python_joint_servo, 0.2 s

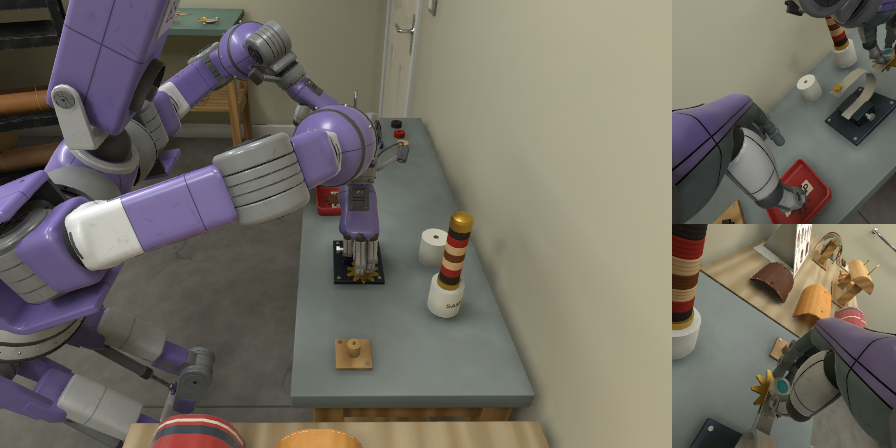R joints 146 3 -112 79 -76 110 -22, 523 -35 96, 0 0 -100, -2 -100 0, 18, tips 15 30 124, 24 62 125, 6 63 126, -10 42 57. L joints 136 76 -72 130 88 -83 41, 442 237 185, 0 0 -100, -97 25 0, 38, tips 15 -11 124, 15 -83 125, 6 -43 74, -10 -40 66. Torso joints 312. Base. Camera 450 -661 629, 3 81 -59, 100 -2 2
right.servo_j([2.555, 0.056, -1.952, 1.373, -1.334, 1.927, -0.377])
right.gripper.move(0.018)
right.move_thumb(0.015, 0.030, 0.124)
right.move_index(0.024, 0.062, 0.125)
right.move_middle(0.006, 0.063, 0.126)
right.move_ring(-0.010, 0.042, 0.057)
left.servo_j([2.373, 1.332, -1.250, 2.271, 1.530, -1.443, 0.712])
left.gripper.move(0.038)
left.move_thumb(0.015, -0.011, 0.124)
left.move_index(0.015, -0.083, 0.125)
left.move_middle(0.006, -0.043, 0.074)
left.move_ring(-0.010, -0.040, 0.066)
torso.move(0.312)
base.move(0.000, 0.000, 0.000)

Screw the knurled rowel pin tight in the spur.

right.servo_j([2.547, 0.044, -1.951, 1.337, -1.310, 1.945, -0.341])
right.move_thumb(0.014, 0.029, 0.124)
right.move_index(0.024, 0.063, 0.125)
right.move_middle(0.006, 0.064, 0.126)
right.move_ring(-0.010, 0.041, 0.058)
left.servo_j([2.373, 1.334, -1.250, 2.271, 1.532, -1.441, 0.710])
left.move_thumb(0.015, -0.010, 0.124)
left.move_middle(0.006, -0.043, 0.075)
left.move_ring(-0.010, -0.040, 0.065)
